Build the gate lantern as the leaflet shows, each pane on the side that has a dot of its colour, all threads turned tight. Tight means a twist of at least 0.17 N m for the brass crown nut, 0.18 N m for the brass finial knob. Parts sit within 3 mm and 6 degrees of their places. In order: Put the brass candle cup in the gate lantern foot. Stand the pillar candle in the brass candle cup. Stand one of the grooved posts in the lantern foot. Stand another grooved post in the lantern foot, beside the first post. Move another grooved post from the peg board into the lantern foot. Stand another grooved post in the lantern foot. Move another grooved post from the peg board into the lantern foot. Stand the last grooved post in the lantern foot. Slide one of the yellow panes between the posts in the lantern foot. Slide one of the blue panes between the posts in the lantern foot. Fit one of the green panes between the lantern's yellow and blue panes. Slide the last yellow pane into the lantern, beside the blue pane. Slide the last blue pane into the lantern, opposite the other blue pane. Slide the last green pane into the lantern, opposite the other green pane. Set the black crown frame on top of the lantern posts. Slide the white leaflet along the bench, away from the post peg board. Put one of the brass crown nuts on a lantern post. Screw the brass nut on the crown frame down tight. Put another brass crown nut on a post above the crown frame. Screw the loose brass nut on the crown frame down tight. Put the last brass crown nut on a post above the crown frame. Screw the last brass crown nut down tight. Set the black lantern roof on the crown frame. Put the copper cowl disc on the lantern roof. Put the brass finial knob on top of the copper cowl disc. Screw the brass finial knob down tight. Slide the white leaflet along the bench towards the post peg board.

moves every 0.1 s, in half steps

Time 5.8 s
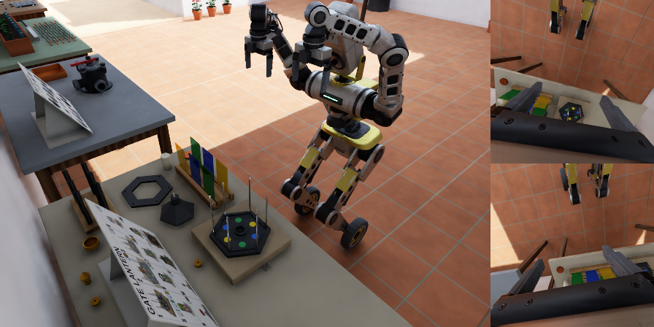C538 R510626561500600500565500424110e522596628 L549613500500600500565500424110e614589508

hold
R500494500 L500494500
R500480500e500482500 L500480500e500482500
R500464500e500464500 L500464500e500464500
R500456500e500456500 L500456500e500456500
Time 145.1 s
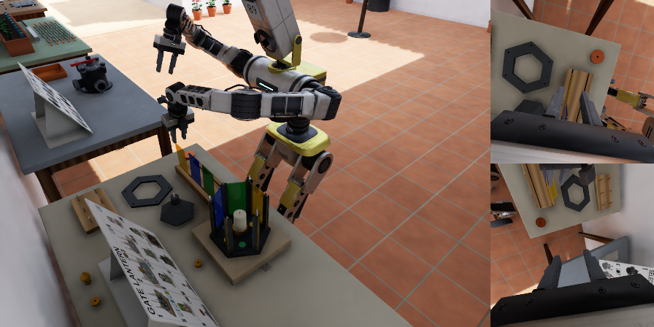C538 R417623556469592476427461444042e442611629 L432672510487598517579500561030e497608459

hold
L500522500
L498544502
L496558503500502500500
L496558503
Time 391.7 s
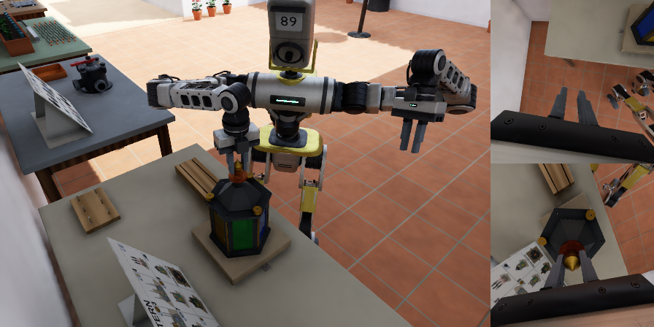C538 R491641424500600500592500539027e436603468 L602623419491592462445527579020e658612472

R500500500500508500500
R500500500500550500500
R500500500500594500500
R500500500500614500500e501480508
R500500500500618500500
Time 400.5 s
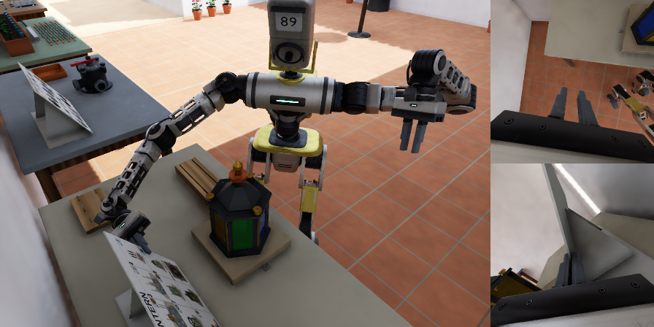C538 R428683386564506423431550447003e421655491 L602623419491592462445527579020e658612472

R452498562
R452498562500500500500
R452498560
R454500559
R454498559
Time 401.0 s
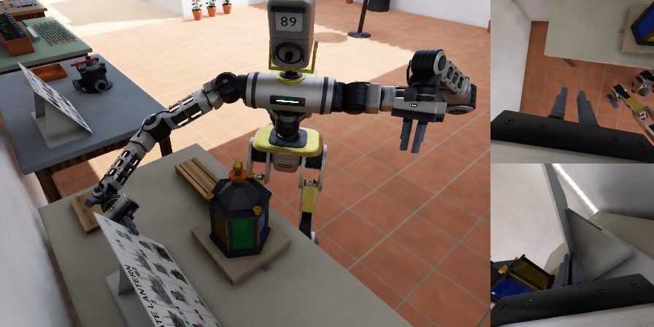C538 R416683402564506423432550447003e415653503 L602623419491592462445527579020e658612472

R454498559
R462498548
R474500535
R485500517
R495500505
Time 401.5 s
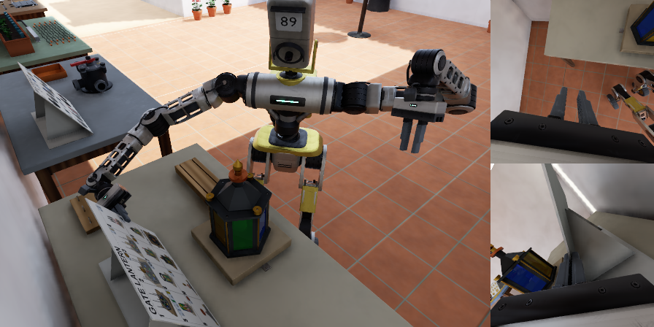C538 R406683415564506423431550447003e413651509 L602623419491592462445527579020e658612472

hold
hold
R500500500500500500533
hold
hold
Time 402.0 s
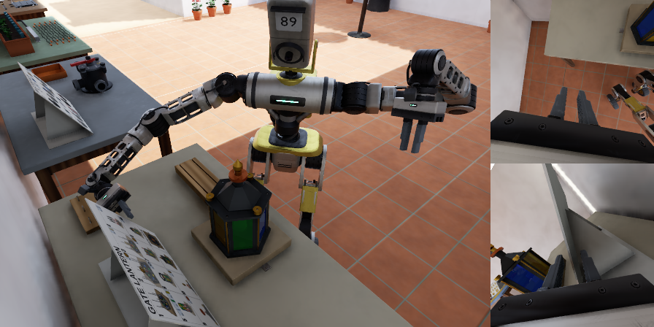C538 R406683415564506423431550447036e413651509 L602623419491592462445527579020e658612472

hold
R498500502
R487498519
R472496536
R463496543
R467498539
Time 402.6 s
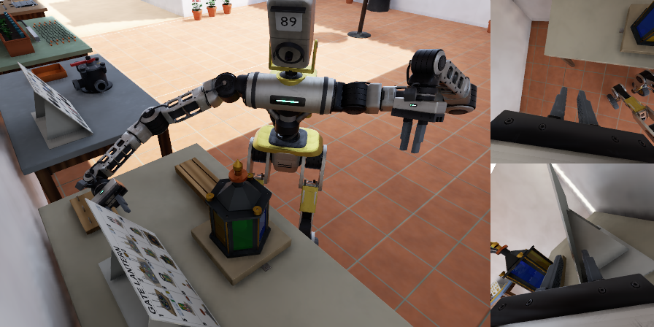C538 R401682421564506423431550447036e412651511 L602623420491592462445527579020e658612472

R480498524
hold
hold
hold
R509492517
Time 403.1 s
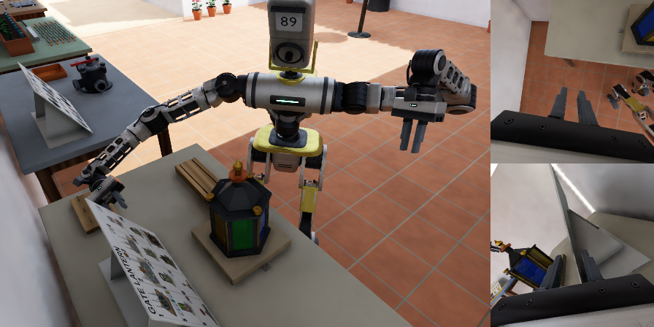C538 R398682425564506423431550447036e412650512 L602623419491592462445527579020e658612472

R519482535
R526472554
R535464567
R541458580
R547454587
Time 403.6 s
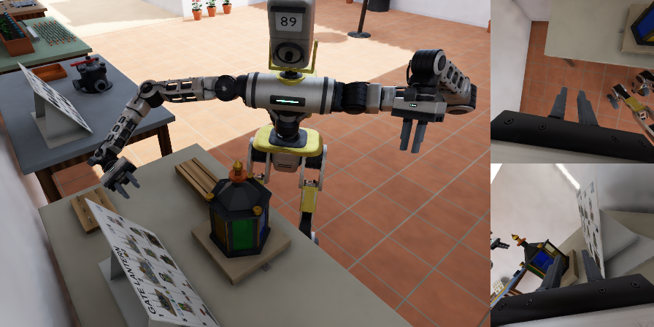C538 R407673442563507423431550448036e408634532 L602623420491592462445527579020e658612472

R544458581
R537462570e511414539
R529470556
R520476541
R512490522
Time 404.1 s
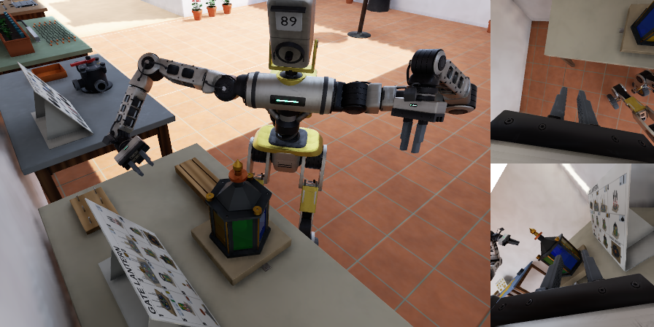C538 R415665457563507423431550448036e410612542 L602623420491592462445527579020e658612472

R503498507
hold
R500500500
hold
hold
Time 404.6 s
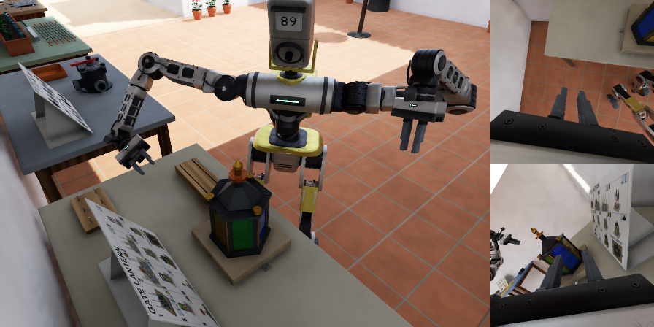C538 R415664458564506423431550447036e411611543 L602623419491592462445527579020e658612472

hold
hold
hold
hold
hold
